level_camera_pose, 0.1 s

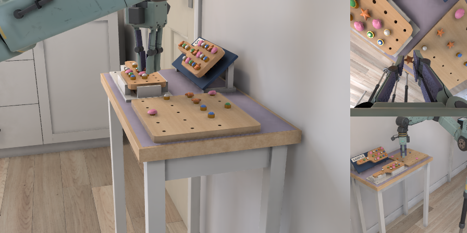R -66 236 1026, 0 100 -1, 84 0 -54, 20. Camera 317, 0 34 94, 100 0 0
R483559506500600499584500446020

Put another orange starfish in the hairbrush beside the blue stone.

R477559513500600500591500459000
